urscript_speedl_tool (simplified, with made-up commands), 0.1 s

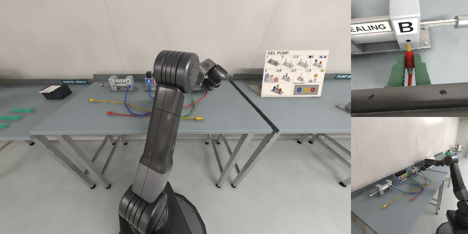R 219 366 777, 0 67 74, 100 0 1, 14. Base. Camera 416, 0 63 77, 100 0 0

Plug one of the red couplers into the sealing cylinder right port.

speedl(in_tool([0.026, 0.003, 0.031, 0.00, 0.00, 0.00]), a=5)
rq_move(255)
set_base([0.000, 0.000, 0.00])
